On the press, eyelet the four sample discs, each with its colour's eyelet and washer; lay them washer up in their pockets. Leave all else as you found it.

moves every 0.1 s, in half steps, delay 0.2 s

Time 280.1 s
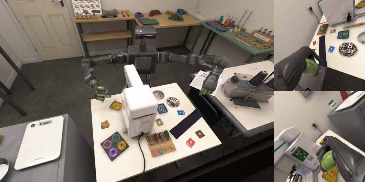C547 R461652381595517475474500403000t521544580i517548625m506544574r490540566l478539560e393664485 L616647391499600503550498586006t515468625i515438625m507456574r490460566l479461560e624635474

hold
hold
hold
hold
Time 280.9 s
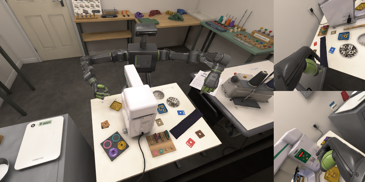C547 R461649381595518475474500403000t521544580i517548625m506544574r490540566l478539560e393659485 L616644391499600503550498586006t515468625i515438625m507456574r490460566l479461560e625631474

B522511449
B527513439
B530514433
R500498500 B532514428
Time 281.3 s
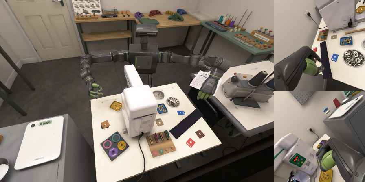C547 R449648382592518464464500407000t521544580i517548625m506544574r490540566l478539560e392659493 L604644375499600503559499580006t515468625i515438625m507456574r490460566l479461560e621631457

B533514426
B532514428
B530513434
B526512441
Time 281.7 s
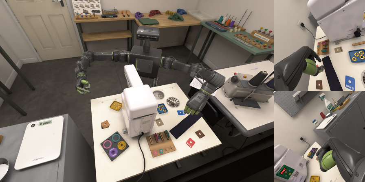C547 R425648387582518446445500417000t521544580i517548625m506544574r490540566l478539560e393659507 L575644347499600503575498566006t515468625i515438625m507456574r490460566l479461560e609631423

B522510450
B516508462
B510505477
B504502490
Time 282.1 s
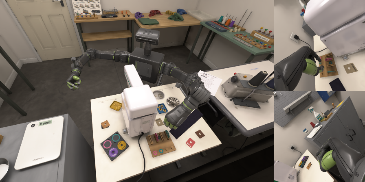C547 R406649395571518432431500428000t521544580i517548625m506544574r490540566l478539560e397659519 L546644328500600503586498551006t515468625i515438625m507456574r490460566l479461560e594631397

hold
hold
hold
hold
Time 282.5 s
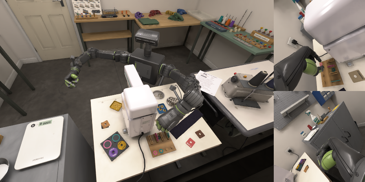C547 R402648397568518429428500431000t521544580i517548625m506544574r490540566l478539560e398659522 L539644325500600503588498547006t515468625i515438625m507456574r490460566l479461560e590630391

hold
hold
hold
L500512500498506501500
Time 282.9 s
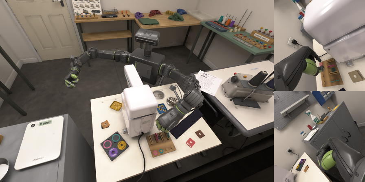C547 R402649397568518429428500431000t521544580i517548625m506544574r490540566l478539560e398659522 L539644325500600503588498547006t515468625i515438625m507456574r490460566l479461560e590631392

L499530498498512501500
L498550497498518501500
L496560498498522501500
L497564499496522500500
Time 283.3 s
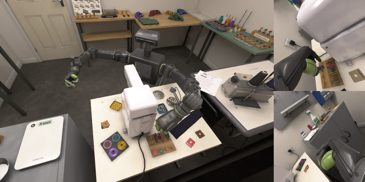C547 R402649397568518429428500431000t521544580i517548625m506544574r490540566l478539560e398659522 L539649324500600502591499542006t515468625i515438625m507456574r490460566l479461560e590633391

L497560499496518500500
L498546501498510501500
L499530503
L501512502
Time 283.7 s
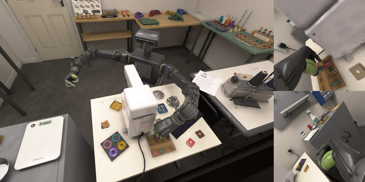C547 R402649397568518429428500431000t521544580i517548625m506544574r490540566l478539560e398659522 L538662324500600500596500529006t515468625i515438625m507456574r490460566l479461560e594641389

hold
hold
hold
hold
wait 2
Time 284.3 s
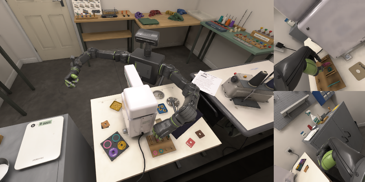C547 R402648397568518429428500431000t521544580i517548625m506544574r490540566l478539560e398659522 L538665324500600500596500528006t515468625i515438625m507456574r490460566l479461560e595643389

hold
L499510503
L498522501
L502526499e510508501
L503522501
hold
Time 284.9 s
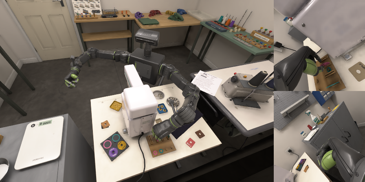C547 R402649397568518429428500431000t521544580i517548625m506544574r490540566l478539560e398659522 L537668324500600500596500528006t515468625i515438625m507456574r490460566l479461560e596645389

L501502502
hold
Lt500494500i501505500
hold
Li501505500
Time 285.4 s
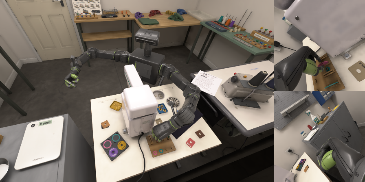C547 R402649397568518429428500431000t521544580i517548625m506544574r490540566l478539560e398659522 L537671324500600500596500528006t515468625i515438625m507456574r490460566l479461560e597645389

Lt500495500i501505500
Lt500495500i500505500
Lt500495500i500505500
Lt500497499i500504499
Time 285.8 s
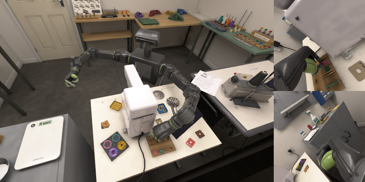C547 R402649397568518429428500431000t521544580i517548625m506544574r490540566l478539560e398659522 L537671324500600500596500528000t515461625i517445626m507456574r490460566l479461560e597645389

Lt500493497i501508497m500500497r500500498l500500498
L501500502r500500497l501500497
Lt500491497i501508497m500500497
Lm500500497r500500497l501499497
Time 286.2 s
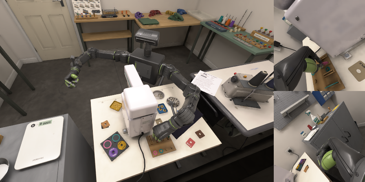C547 R402649397568518429428500431000t521544580i517548625m506544574r490540566l478539560e398659522 L537671324500600500596500528000t515460624i516447626m507456572r490460565l478461559e597645389

L503488501m500500497r500500497
L503470501t501492498m500500497r500500497l500500498
L501452502m500500497r500500497l500500498
L500440500
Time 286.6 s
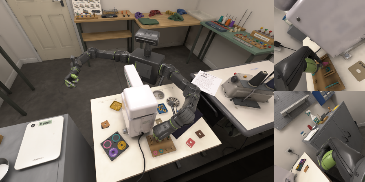C547 R402649397568518429428500431000t521544580i517548625m506544574r490540566l478539560e398659522 L538670324500600500596500528000t515459624i516447626m507456569r490460561l479460555e597645389

L505434504m500500497r500499498l500499498
L514432508
L525430513503500501500
L534426517504500502500m500499499r499499499
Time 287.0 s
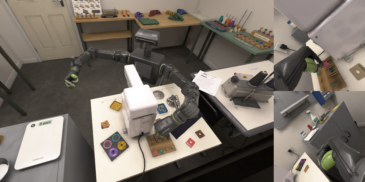C547 R402649397568518429428500431000t521544580i517548625m506544574r490540566l478539560e398659522 L538657324500600500596500528000t515459625i516447626m507456565r491460559l479459553e592639389

L534436517504500502500
L527454514
L517474508503502501500
L508488505
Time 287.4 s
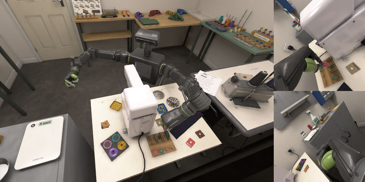C547 R402648397568517429428500431000t521544580i517548625m506544574r490540566l478539560e398659522 L544643327498600502596501528000t515459625i516447626m507455564r490459558l479459552e590632391

L501496502500500500500
L501498502
hold
B498499503
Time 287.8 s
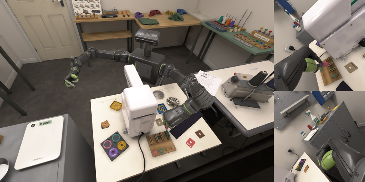C547 R402649397568518429428500431000t521544580i517548625m506544574r490540566l478539560e398659522 L545641328498600503596501528000t515459625i516447626m507455564r490459558l478459552e588630391

B494497513
B489494527
R502496503 B484490541
B479487552
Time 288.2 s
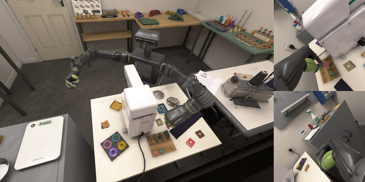C547 R404649395570518431429500429000t521544580i517548625m506544574r490540566l478539560e397659521 L550641330498600503595501530000t515459625i516447626m507455564r490459558l478459552e590630393

B475485562
B472483569
B470482573
B470481573
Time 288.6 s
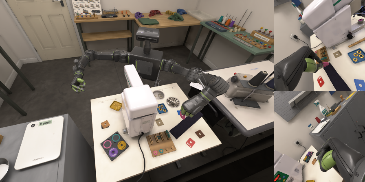C547 R422648387580518443442500418000t521544580i517548625m506544574r490540566l478539560e394659511 L576641347498600503589501546000t515459625i516447626m507455564r490459558l478459552e604630414

B472482571
B474483566
B476485560
B480488550
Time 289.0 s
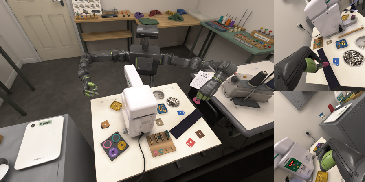C547 R446648381591517462461500408000t521544580i517548625m506544574r490540566l478539560e392659496 L605641376497600502577501564000t515459625i516447626m507455564r490459558l478459552e618630447

B485492537
B491495523
B496498510
hold
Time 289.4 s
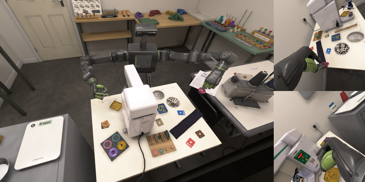C547 R461648380595517475474500403000t521544580i517548625m506544574r490540566l478539560e393659485 L620641396497600501567501574000t515459625i516447626m507455564r490459558l478459552e624630471

L502500499
hold
hold
hold
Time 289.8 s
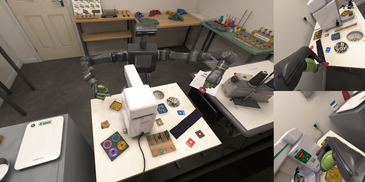C547 R463649380595518476475500403000t521544580i517548625m506544574r490540566l478539560e393659484 L621641397497600502567501574000t515459625i516447626m507455564r490459558l478459552e624630474

R501502502 L499502503
R501516502e500518500 L501516502e500518500
R501532502e500536500 L501534502e499536498
R499544503e500544500 L501544502e500546500
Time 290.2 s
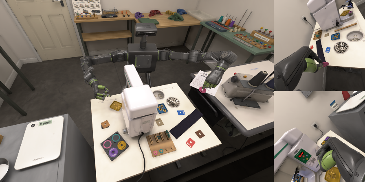C547 R462649380595518475475500403000t521544580i517548625m506544574r490540566l478539560e393659484 L621642397497600502567501574000t515459625i516447626m507455564r490459558l478459552e624630474

R499542503e500542500 L499544503e504544502
R501536502e500542500 L499538503e498540501
R501522502e501532497 L501522502e493528497
L501506502e493510497
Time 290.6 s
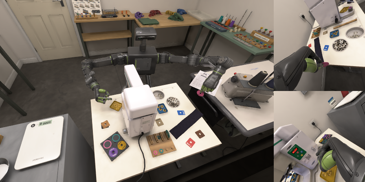C547 R462659380595518476475500403000t521544580i517548625m506544574r490540566l478539560e393668484 L621652397497600502567501574000t515459625i516447626m507455564r490459558l478459552e625639474

L499498503
hold
hold
hold
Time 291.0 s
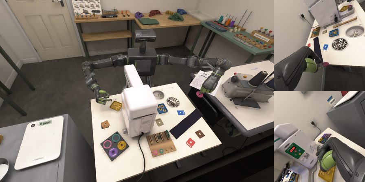C547 R462661380595518476475500403000t521544580i517548625m506544574r490540566l478539560e393672484 L621654397497600502567501574000t515459625i516447626m507455564r490459558l478459552e624643474

L483500506495496503500
L461502513490492506500
L441504518487490510500
L424504522484488512500
L412504524481486514500
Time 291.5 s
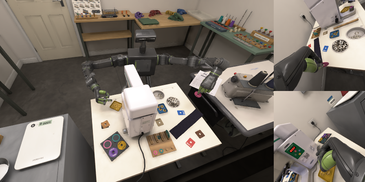C547 R462661380595518476475500403000t521544580i517548625m506544574r490540566l478539560e393672484 L617654398495600498565505576000t515459625i516447626m507455564r490459558l478459552e630646478

L405506529477484517500
L400506529476482518500t502491497i501507498r500499500e535520544
L399508530477482517500
L396506530477484517500
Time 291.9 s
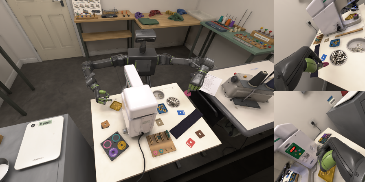C547 R462661380595518476475500403000t521544580i517548625m506544574r490540566l478539560e393672484 L598655402487598483555522581000t515459625i516447626m507455564r490459558l478459552e640654488

L398508529477484517500
L399508527477482517500
L398508529477482517500
L398508529477484517500e479488471
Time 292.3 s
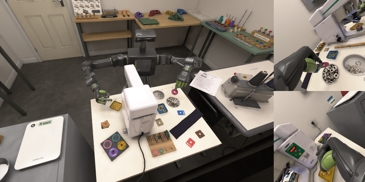C547 R463661380595517476475500403000t521544580i517548625m506544574r490540566l478539560e393672484 L576656406480591464540542582000t515458624i516446626m507455564r490458558l478459552e643656493

L399508527477484517500
L401506526476482518500
L400506525476482518500
L400504525476482518500e412488411
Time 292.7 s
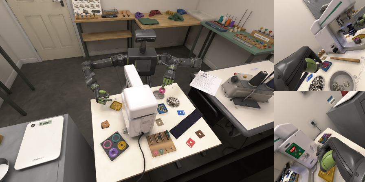C547 R462661380595518476475500403000t521544580i517548625m506544574r490540566l478539560e393672484 L553658411476580446525559577000t515458624i516446626m507455564r490458558l479459552e639654486

L400504525476482518500e395486410
L400506525475484516500e378492414
L405508522472486512500e371498425
L415508515468490508500e380502443
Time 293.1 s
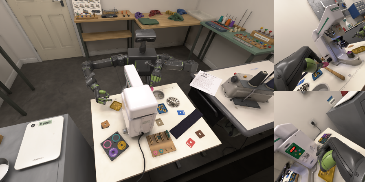C547 R462661380595518476475500403000t521544580i517548625m506544574r490540566l478539560e393672484 L531659416475566429506574567000t515458624i516446626m507455564r490458558l478459552e621652468

L429510507466498502500e404508463
L440512502465502496500e426510476
L452512499464504494500e443508484
L456514494466506495500e455506488
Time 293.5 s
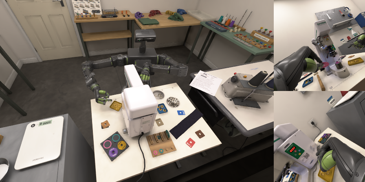C547 R462661380595517476475500403000t521544580i517548625m506544574r490540566l478539560e393672484 L511661418477547415498587548000t515458624i516446626m507455564r490458558l479459552e597652455

L460512485471506495500
L468510480478504495500t501493498i502509497
L480506475489502497500
L491502482497502499500
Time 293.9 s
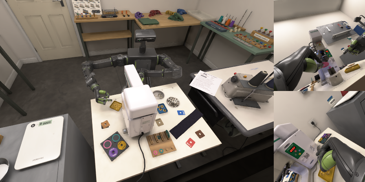C547 R462661380595518476475500403000t521544580i517548625m506544574r490540566l478539560e393672483 L501663416476525406504597525000t515458624i516446626m507455564r490458558l479459552e586654452

L500500493
hold
hold
hold
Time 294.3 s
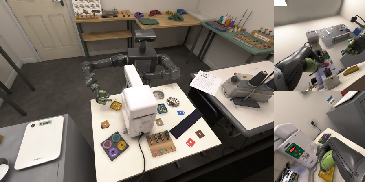C547 R462661380595518476475500403000t521544580i517548625m506544574r490540566l478539560e393672483 L498664412475521406505598520000t515459625i517447626m507455564r490458558l479459552e584656451

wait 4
L502504492494500506500
L503510482490500514500
L500512481e497542492
L498508485498500504500e501534494
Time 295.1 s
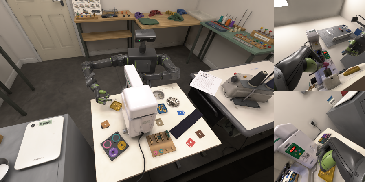C547 R462661380595517476475500403000t521544580i517548625m506544574r490540566l478539560e393672483 L498665410474518405502598518000t515459625i517447626m507455564r490458558l478459552e584657451

L500504493498500501500
L502502499
L501502502
hold
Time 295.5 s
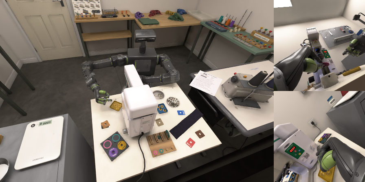C547 R462661380595518476475500403000t521544580i517548625m506544574r490540566l478539560e393672483 L498667408474515405499599516000t515459625i517447626m507455564r490458558l479459552e584663450

L502500503
L503498505
L503500505
L502502503
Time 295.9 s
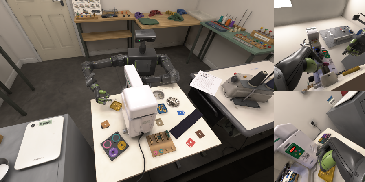C547 R462661380595517476475500403000t521544580i517548625m506544574r490540566l478539560e393672483 L498667408474515405499599515000t515459625i517447626m507455564r490458558l478459552e584663449

Lt502492497
hold
hold
hold
